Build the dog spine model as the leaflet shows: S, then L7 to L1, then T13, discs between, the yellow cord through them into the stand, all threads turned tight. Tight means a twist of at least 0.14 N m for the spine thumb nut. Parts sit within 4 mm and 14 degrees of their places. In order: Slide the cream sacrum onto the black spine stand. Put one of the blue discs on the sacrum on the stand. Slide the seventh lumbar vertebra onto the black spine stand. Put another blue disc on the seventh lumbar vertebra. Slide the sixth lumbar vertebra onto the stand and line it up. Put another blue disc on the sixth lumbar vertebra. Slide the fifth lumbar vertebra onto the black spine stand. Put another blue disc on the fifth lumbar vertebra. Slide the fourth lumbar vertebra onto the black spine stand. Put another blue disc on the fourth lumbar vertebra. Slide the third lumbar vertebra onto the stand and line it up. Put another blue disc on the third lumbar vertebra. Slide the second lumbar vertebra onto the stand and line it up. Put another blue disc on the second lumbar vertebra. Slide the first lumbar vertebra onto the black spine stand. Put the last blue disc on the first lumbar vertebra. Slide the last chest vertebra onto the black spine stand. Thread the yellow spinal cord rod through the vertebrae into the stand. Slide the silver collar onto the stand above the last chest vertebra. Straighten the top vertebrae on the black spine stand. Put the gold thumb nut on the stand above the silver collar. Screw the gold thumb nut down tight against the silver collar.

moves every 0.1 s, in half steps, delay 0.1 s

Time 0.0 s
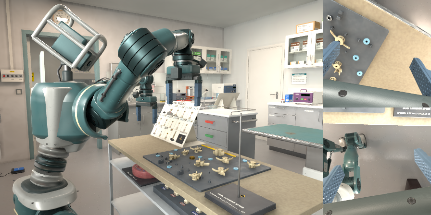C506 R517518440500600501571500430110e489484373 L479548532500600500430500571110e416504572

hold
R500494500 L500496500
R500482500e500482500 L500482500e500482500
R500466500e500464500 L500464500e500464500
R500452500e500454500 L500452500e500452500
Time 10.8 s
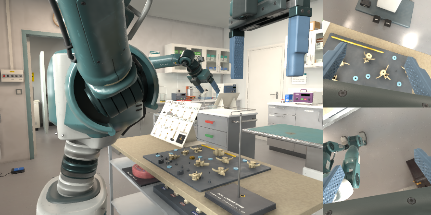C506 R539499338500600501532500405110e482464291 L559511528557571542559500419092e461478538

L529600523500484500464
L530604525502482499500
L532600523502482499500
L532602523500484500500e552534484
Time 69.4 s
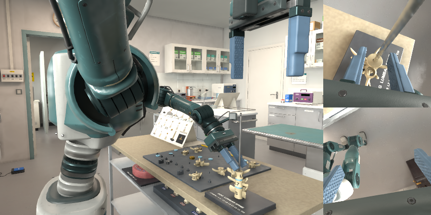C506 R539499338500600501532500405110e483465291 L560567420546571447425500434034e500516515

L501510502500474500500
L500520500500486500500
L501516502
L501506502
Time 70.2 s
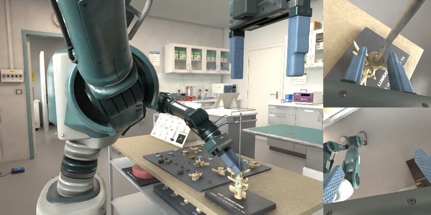C506 R539499338500600501532500405110e483465291 L561570420556571457439500421031e500522513

hold
L500500500500500500497
hold
L500500500500500500497
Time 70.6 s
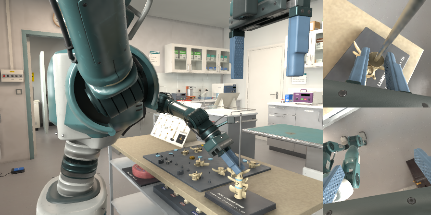C506 R539499338500600501532500405110e483465291 L561570420556571457439500421025e500522513

hold
L500500500500500500497
hold
L500500500500502500497
L500500500500508500500
L499500498500516500500
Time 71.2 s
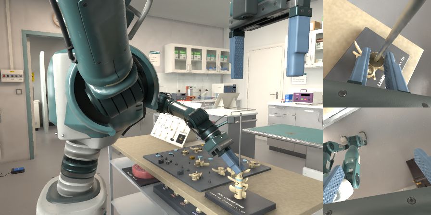C506 R539499338500600501532500405110e483465291 L561570420556571457439500421023e500522513

L499500498500524500497
L499500498500532500500
L499500498500536500500e507456505
L497500500500536500500
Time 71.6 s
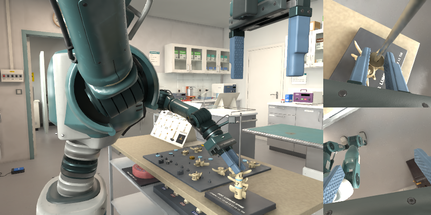C506 R539499338500600501532500405110e483465291 L561570420550571450429500430023e500518515

L497500500500536500500
L499500498500536500500
L499500498500536500500
L499500498500538500500
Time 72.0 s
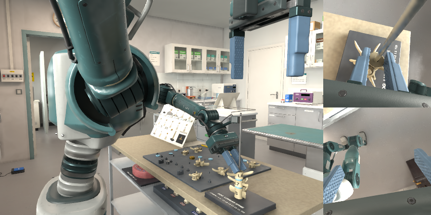C506 R539499338500600501532500405110e483465290 L560570420534571439413500451023e501512515

L497500500500538500500
L497500500500538500500
L497500500502538499500
L499500498502538499500
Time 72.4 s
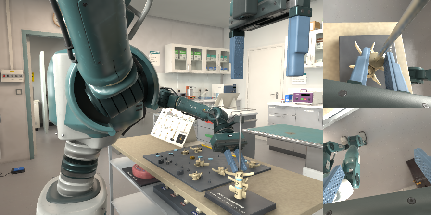C506 R539499338500600501532500405110e483465291 L560570420514571431402499480023e502517512

L497500500500536500500
L497500500500536500500
L497500500500536500500
L497500500500538500500
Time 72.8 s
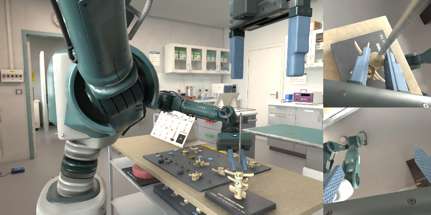C506 R539499338500600501532500405110e483465291 L559570420497571430400499503023e505521507

L497500500500538500500
L497502500500536500500
L498500501500536500500
L498500501500536500500
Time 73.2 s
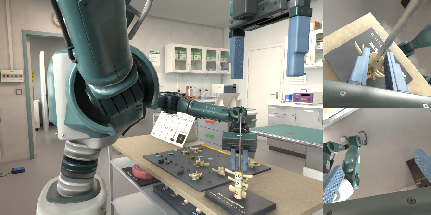C506 R539499338500600501532500405110e483465291 L559570420476571434406499533023e509522498

L497500500500532500500
L497500500500528500500
L498502501502522499500
L500502500502516499500
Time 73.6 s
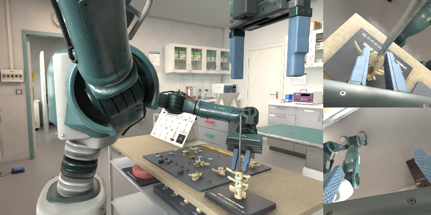C506 R539499338500600501532500405110e483465291 L558570420460570441417499555023e514521487

L500502500500508500500
hold
hold
L500502500500500500509
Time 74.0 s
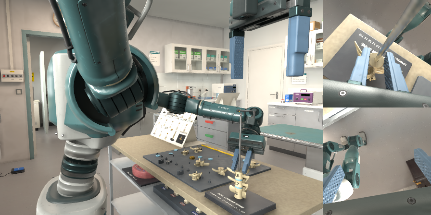C506 R539499338500600501532500405110e483464291 L558570420456571444421499561023e515520482

hold
hold
hold
L501496502
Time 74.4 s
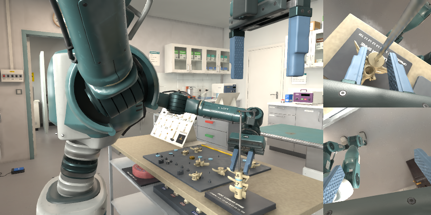C506 R539499338500600501532500405110e483465291 L558570420456571444421499561032e515520482

L511484514
L522470534500498500500
L523464558500492500500
L517470579500484500500
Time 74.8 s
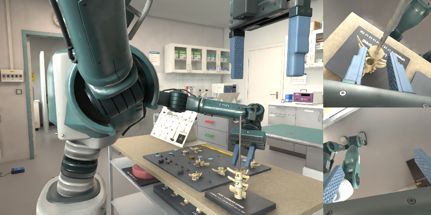C506 R539499338500600501532501405110e483465290 L561566425457571444420499560032e515518482

L504486594500474500500
L493504603500466500500e453498617
L485514607500462500500e437504620
L483514606500462500500
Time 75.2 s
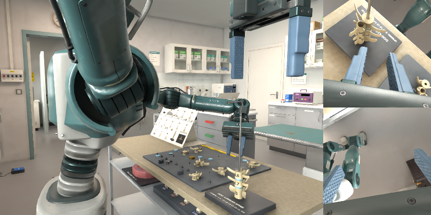C506 R539499338500600501532501405110e483465290 L562564445469571436410499543032e509517501

L481516605500462500500
L483518606500462500500
L483518606500462500500
L484518608500462500500
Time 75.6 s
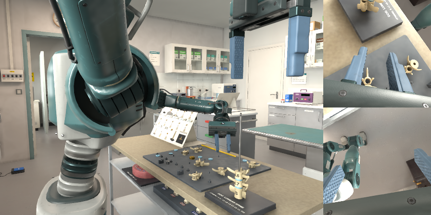C506 R539499338500600501532501405110e483465290 L558568468489571431401500516032e494518521

L483518606500462500500
L483516606500462500500
L481516607500460500500
L483516606500462500500e434492533
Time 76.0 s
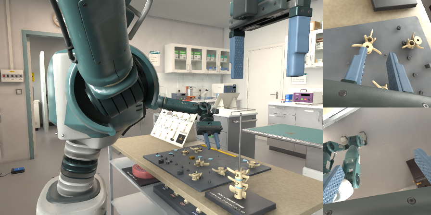C506 R539499338500600501532501405110e483465290 L555571487506571430400500491032e477519533

L483518606500462500500e442492526
L484518605500462500500e448494521
L484524598500464500500
L484528589500466500500
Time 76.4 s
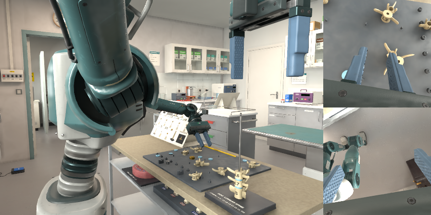C506 R539499338500600501532501405110e483465290 L551575513528571435408500460032e464518539

L489536578500468500500
L490546564500470500500
L493550539500478500500
L497546518500486500500
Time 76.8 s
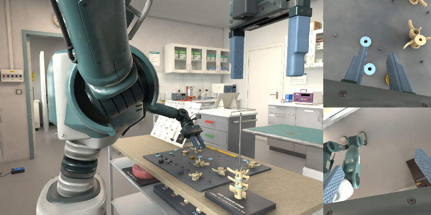C506 R539499338500600501532501405110e483465290 L549582527540571442418499442032e457520541

L501528504500494500500
hold
L500502500
hold
L500502497501500502497
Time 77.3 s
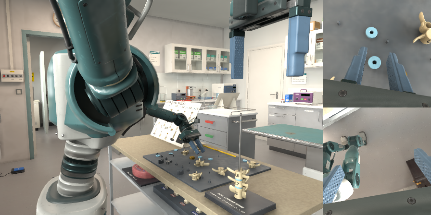C506 R539499338500600501532500405110e483465290 L549589529544571445422499437032e457522540

L502512499
L502524499500500500500
L500526497
L500520497
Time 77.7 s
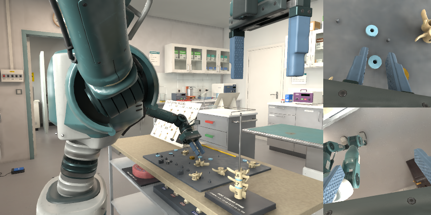C506 R539499338500600501532500405110e483465290 L549590529544571445422499437029e458523540

L500510500
hold
hold
L500502500500500500497
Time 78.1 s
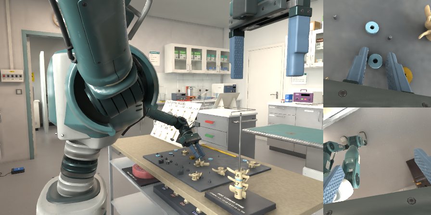C506 R539499338500600501532500405110e483465290 L549594528544571445422499437029e458525539

hold
L500502500500500500497
hold
L500502500500500500497
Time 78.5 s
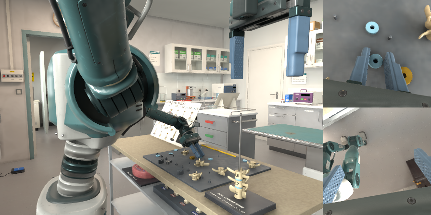C506 R539499338500600501532500405110e483465290 L549594528544571445422499437024e458525539

hold
L500498500500500500497
L500480500
L500454497500500500497
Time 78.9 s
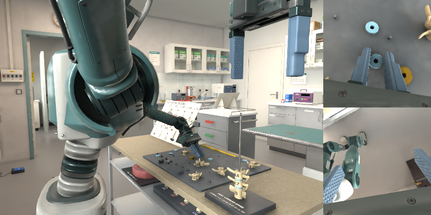C506 R539499338500600501532500405110e483465290 L549593528544571445422499437022e458525539

L503430488
L503420472500502500500
L507418454500504500500
L507426438500506500500
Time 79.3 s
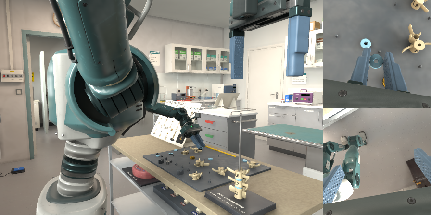C506 R539499338500600501532500405110e483465290 L549579525544571445422500437022e454519542

L510432426500508500497
L509434418500510500500e505470503
L508436414500510500500e514474502
L510438413498508501500
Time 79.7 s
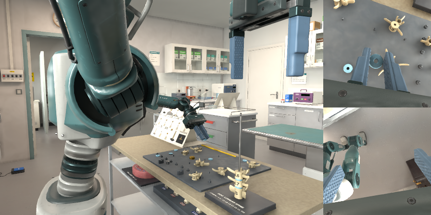C506 R539499338500600501532500405110e483465290 L551564509540571443418500442022e454513543

L511440412498508501500
L511440412499510498500
L510440410499510498500
L508440411500510500500
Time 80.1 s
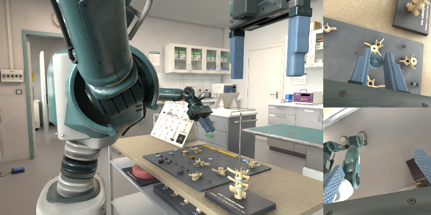C506 R539499338500600501532500405110e483465291 L553551490537571440415500447022e459509542

L508438411500510500500
L511440412500508500500e547474485
L511440412500508500497e552470482
Re500500500 L508440411498510501500e554470477
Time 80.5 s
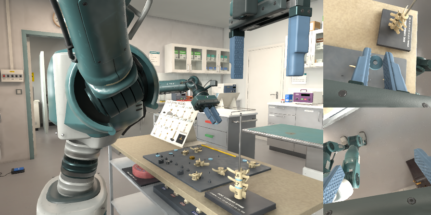C506 R539498338500600501532500405110e483464290 L555538471533572438412500453021e468505540

L510440410497510500497
L510442410499508498500
L509444408500508500497
L507452407500510500500
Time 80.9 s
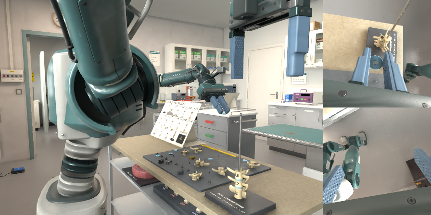C506 R539499338500600501532500405110e483464290 L557527455529571436409500458021e480499534

L505462404500510500500
L503472405500508500500
L501486422499506498500
L501498443499504498500e527484470
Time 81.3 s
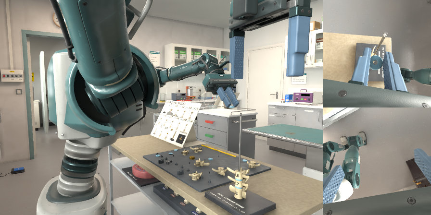C506 R539499338500600501532500405110e483464290 L558519433524572435407500465021e492493524

L499502473e513488484
L499500493
hold
hold
